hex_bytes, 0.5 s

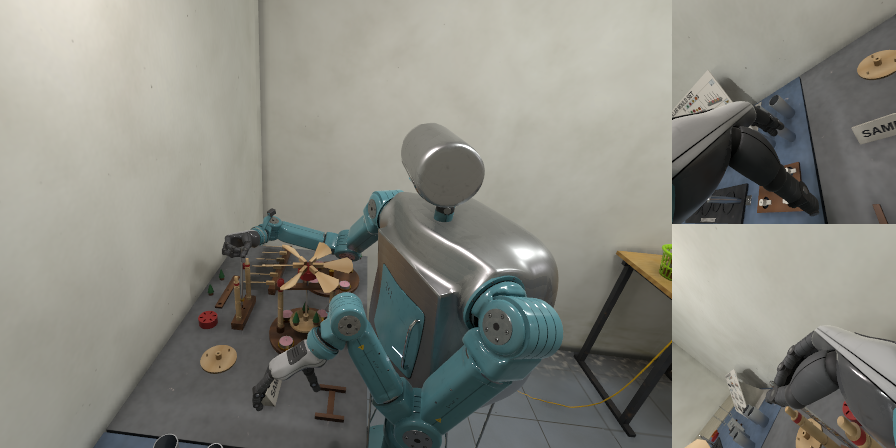R -257 548 875, 16 0 -99, -99 -2 -16, 0, tips 13 25 126, 20 37 108, 5 39 108. L -51 628 483, 0 100 0, 95 0 31, 96, tips 15 12 123, 21 -106 124, 4 -106 125. Base. Camera 784, 3 44 90, 100 -7 0

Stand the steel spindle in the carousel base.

8D24285D56DF7E8809FFA80B80F8058037F57FE7FC7EC7E7800800800800800800000800800800800800800800800800800800800
